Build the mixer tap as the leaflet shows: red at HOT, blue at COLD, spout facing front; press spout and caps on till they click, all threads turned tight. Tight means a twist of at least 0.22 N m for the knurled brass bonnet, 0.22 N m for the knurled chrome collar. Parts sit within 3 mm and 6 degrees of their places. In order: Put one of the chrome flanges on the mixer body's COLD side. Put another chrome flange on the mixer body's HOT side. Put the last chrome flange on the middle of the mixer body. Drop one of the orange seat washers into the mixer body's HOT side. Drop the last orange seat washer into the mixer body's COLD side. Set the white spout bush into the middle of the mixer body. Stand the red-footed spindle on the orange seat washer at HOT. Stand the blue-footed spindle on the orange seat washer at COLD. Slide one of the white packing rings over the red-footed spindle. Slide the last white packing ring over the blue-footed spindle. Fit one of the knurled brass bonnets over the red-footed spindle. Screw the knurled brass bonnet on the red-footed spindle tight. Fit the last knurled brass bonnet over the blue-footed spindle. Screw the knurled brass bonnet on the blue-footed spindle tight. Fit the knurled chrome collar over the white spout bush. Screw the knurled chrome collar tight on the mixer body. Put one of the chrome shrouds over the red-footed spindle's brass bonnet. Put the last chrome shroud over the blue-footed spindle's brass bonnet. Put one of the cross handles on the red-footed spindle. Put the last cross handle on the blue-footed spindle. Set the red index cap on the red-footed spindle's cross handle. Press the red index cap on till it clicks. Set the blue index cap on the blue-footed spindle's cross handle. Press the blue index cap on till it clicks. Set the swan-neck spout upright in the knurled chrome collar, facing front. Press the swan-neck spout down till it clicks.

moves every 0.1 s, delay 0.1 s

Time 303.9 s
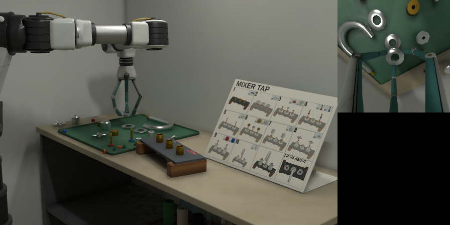C513 R456620776500600501409500542051t500472699i530518699m472517699e487530687

R524489432499490500500
R525490431499489500500
R525489432499489500500
R525489432500490500500
R524489432500490500500i478488494
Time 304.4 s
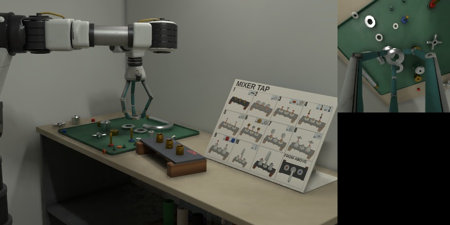C513 R468616745500600500404500526051t500472699i530518699m472517699e493529657

R524489431499490500500e492498424
R525489431499491500500e486500427
R525489432499492500500
R525490432499493501500
R524489432500493500500e472495431
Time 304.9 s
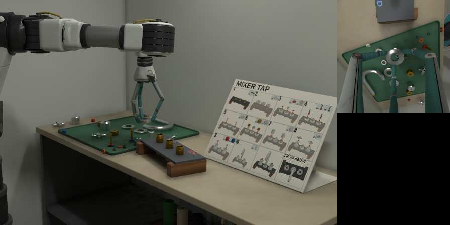C513 R479612716500600500401500513051t500472699i530518699m472517699e489528625

R523490436500495500500e470497437
R519491444500497500500e471499447
R514494460
R507496478
hold
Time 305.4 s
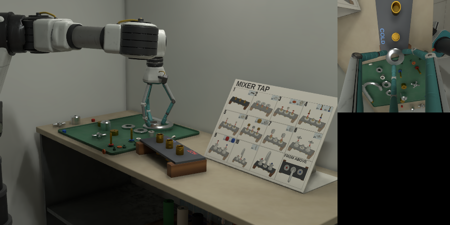C513 R489609691500600501400500506051t500472699i530518699m472517699e477526600

hold
hold
hold
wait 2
R499499501
R499499502
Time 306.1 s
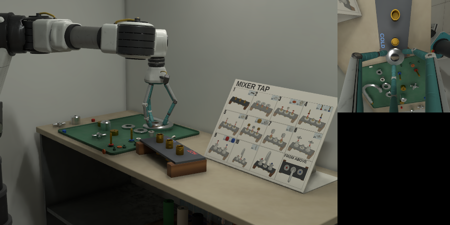C513 R489608689500600500400500506051t500472699i530518699m472517699e476526598

Rm523487493
hold
hold
hold
R503502490
R507506481
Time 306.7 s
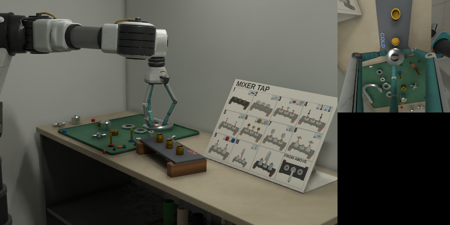C513 R490608690500600500400500506051t500472699i530518699m472517699e476526599

R511509472e486499481
R511509472e486502482
R508509480
R503508490
R500508497
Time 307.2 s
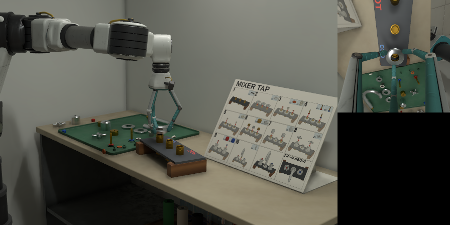C513 R493612681500600500400500506051t500472699i530518699m472517699e471526592

R499509500
R499512500
R499514500
R499515500
R499515500e503505504
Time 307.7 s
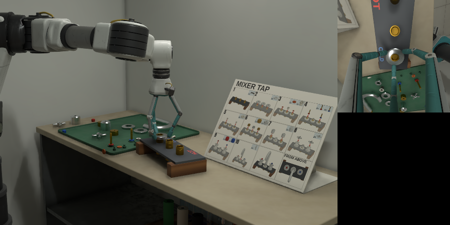C513 R494617680500600500400500506051t500472699i530518699m472517699e471526592

R499511500
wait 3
Rt500511498i483491496m517490496
Rt500504499i494497499m506497499
Rt500499500i501500500m499500500
Rt500499500i501501500m499501500
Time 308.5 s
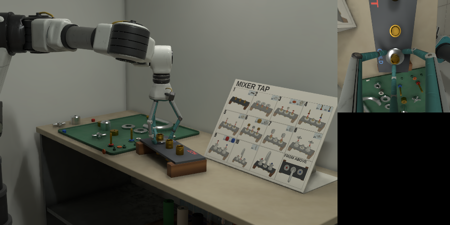C513 R494621680500600500400500506053t500470699i531518699m471517699e472527592

Rt500499500i501501500m499501500
Rt500498500i502501500m498501500
Rt500493500i505503500m495503500
Rt500490500i508505500m492504500
Ri508505500m492504500
Ri506504500m493503500
Ri504502501
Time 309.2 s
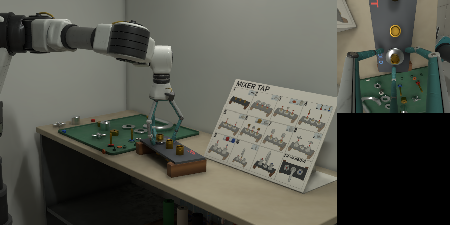C513 R494621680500600500400500506074t500459699i540523699m463522699e472527592

Ri497498501m501499501
R499497500m503498500
R499488501i496497500m504498500
R498477503t500501500i498499500
R495468511t500507499i491495498m509495499e504497505
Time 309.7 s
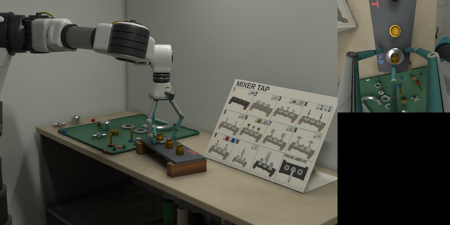C513 R494620680500600500400500506071t500459699i537522700m463521699e472527592

R490468521500499500500t500499500i498499500m501500500e510500513
R485478539e522503531
R479489554500498500500t500496501m496502501e531503547
R475496564499497500500e536504560
R473499568500497500500e534505564
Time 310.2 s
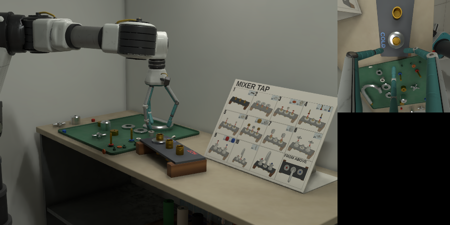C513 R490610690500600500400500505069t500459699i535520700m465521699e477526599

R473500568500497500500e530505567
R473500568500497500500
R472500568500496500500
R473500567
R476500558501498500500
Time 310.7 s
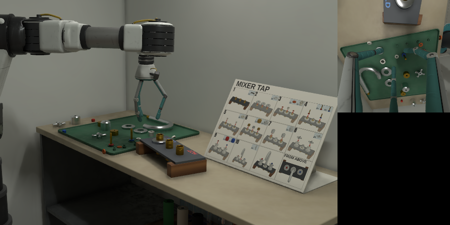C513 R478611722500600499400500500069t500459700i535520700m464521700e490528628

R480500547
R487499529501499500500
hold
hold
hold
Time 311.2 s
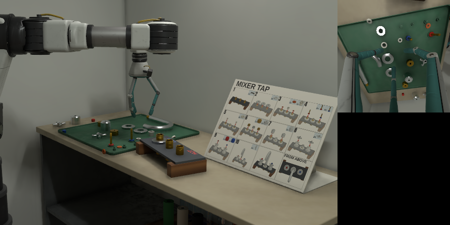C513 R472611737500600500400500498069t500459700i535520700m464521700e493529648

R499499499
hold
hold
hold
R499498497
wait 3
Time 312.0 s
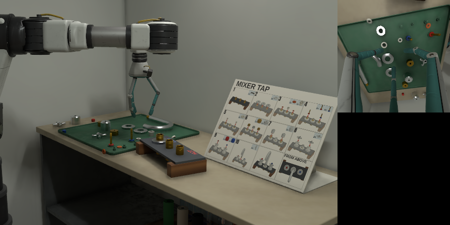C513 R472611737500600500400500498069t500459700i535520700m464521700e493529648

R499499499
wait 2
B499502496
B495507484
B490514467
B485521450
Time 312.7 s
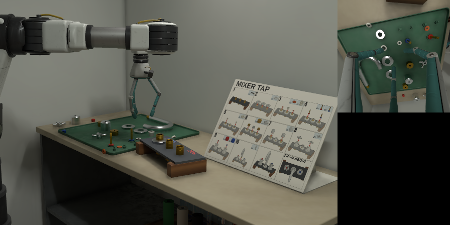C513 R474612732499600500400499501069t500459700i535520700m464521700e492529644

B481526438
B479529432
B479529431
B481526435
B484522445
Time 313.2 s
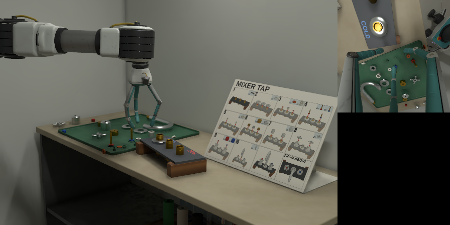C513 R475611692500600500403500524069t500459700i535520700m464521700e475529605

B488516459
B493509477
hold
hold
hold
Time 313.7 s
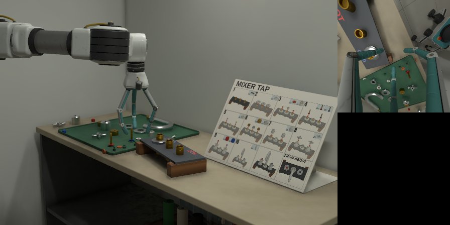C513 R473611674500600500406500533069t500459700i535520700m464521700e461529583

hold
hold
hold
hold
hold
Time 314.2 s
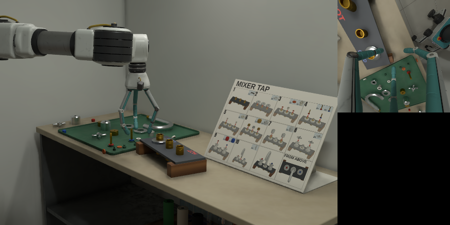C513 R473611675500600500406500533069t500459700i535520700m464521700e462529584

hold
hold
R499500516t500498500i502501500m498501500
R499501533
R499503553500499500500i502501500
R498504564500498500500
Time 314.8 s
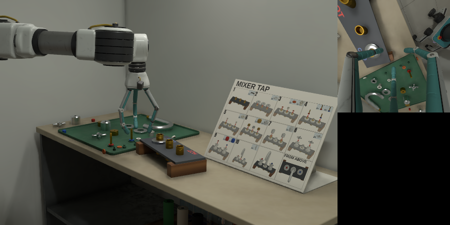C513 R473611679500600500406500533072t500457700i536521700m463521700e463529588

R498504570500497499500
R498504572500497499500
R498504572500496499500e507505570
R498504572
R499505571501497499500
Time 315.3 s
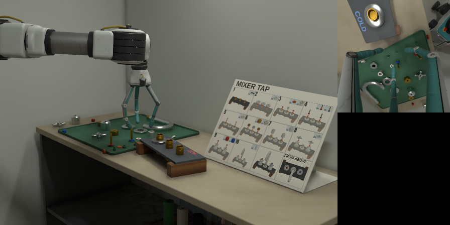C513 R474614704500600499405500530073t500457700i537521700m463521700e469532616

R499509570501497499500
R499515569501497499500
R498520566501497499500e485511567
R498521558e483511559
R498519546e484509548
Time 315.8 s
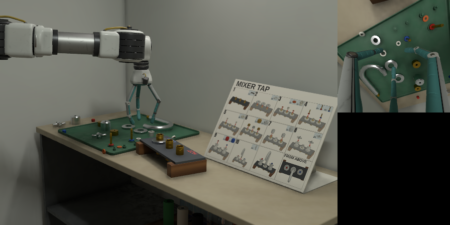C513 R474618734500600499403500526073t500457700i537521700m463521700e467535646

R499511528
R499505513
hold
hold
hold
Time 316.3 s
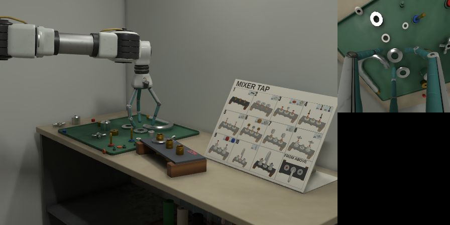C513 R474624749500600500403500525073t500457700i537521700m463521700e462537658

hold
R496508502e496501506
R494517505
R493523506
R495523503
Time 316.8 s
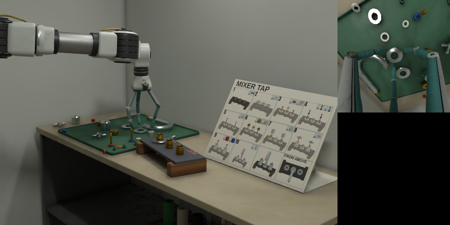C513 R473628750500600500403500525073t500457700i537521700m463521700e462537660

R498515501
hold
hold
R498500499
hold
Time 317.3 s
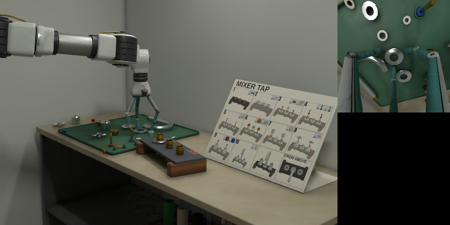C513 R472633751500600500403500525073t500457700i537521699m463521699e460540661

hold
Rt500505500i496498500m504498500
hold
Rt500505500i496498500
Rt500505500i496498500m504498500
Rt500505500i496498500m504498500
Rt500505500i496498500m504498500
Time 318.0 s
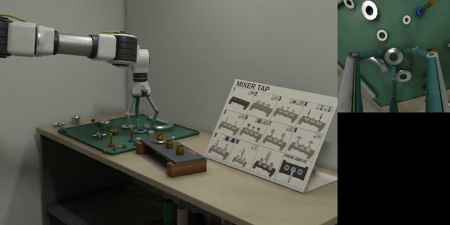C513 R472633751500600500403500525064t500463700i534519699m466519699e460540661

Rt500505500i496498500m504498500
Rt500505500i496498500m504498500
Rt500505500i496498500m504498500
Rt500501500i499500500m501499500
Rt500507498i491495498m509494498
Rt500513496i483490496m517490496
Rt500517495i478487494m522487494
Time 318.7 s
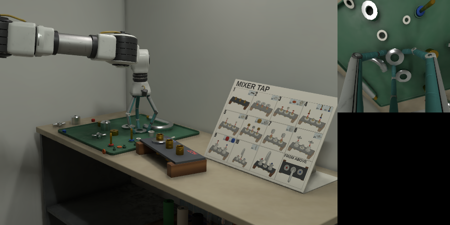C513 R472633751500600500403500525054t500470700i530518699m470518699e460540661

hold
R499494498
R499484498m522487494
R501473494
R504465486
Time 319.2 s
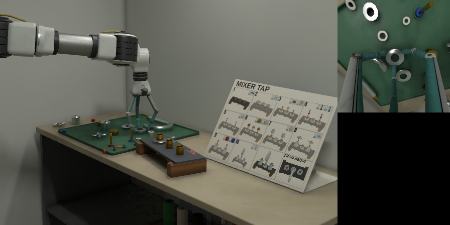C513 R472631751500600500403500525051t500472699i529517699m471518699e461540661

R510467471
R516474455500501500500
R520480444500502500500e517487447
R522483439500503501500
R522484437499503501500
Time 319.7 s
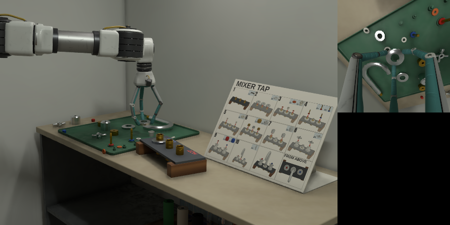C513 R478620736501600501403501526051t500472699i529517699m471518699e466534647

R522485437499504501500
R522485437499504500500
R522485437500504500500
R522485437500504500500
R523485437500505500500
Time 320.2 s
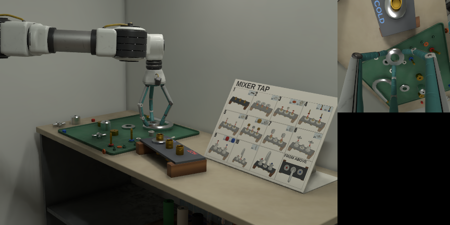C513 R488614710500600500405500531051t500472699i529517699m471518699e469531622

R523486437499505500500
R523488437499504500500
R522491437499504500500
R523494437500504500500
R523495437500504500500
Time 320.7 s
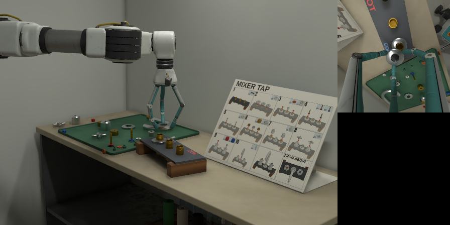C513 R498609684500600500407500537051t500472699i529517699m471518699e467529599

R523496436500503500500
R521496441499502500500
R518497449499502500500
R512497464
R506497480t500514497i478488494m522488494
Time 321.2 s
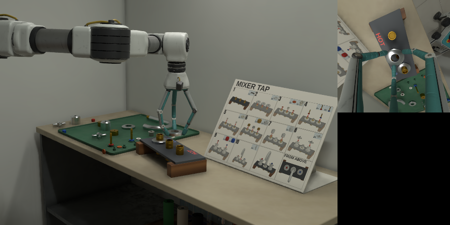C513 R507609659500600500409500541051t500472699i529517699m471518699e460526581

hold
R499498498
Re501505500
hold
hold
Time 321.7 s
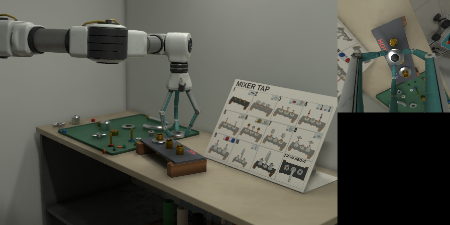C513 R509608656500600500409500541051t500472699i529517699m471518699e459526578

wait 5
R498498500
hold
hold
R501502490
R503505480
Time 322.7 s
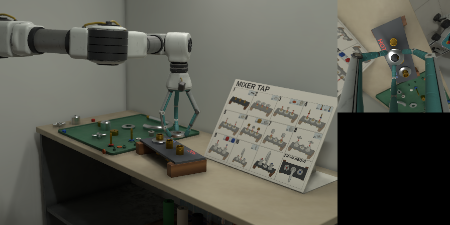C513 R508608656500600500409500541051t500472699i529517699m471518699e459527578

R504509471
R504509471
R502509479
R501508489
R499507496
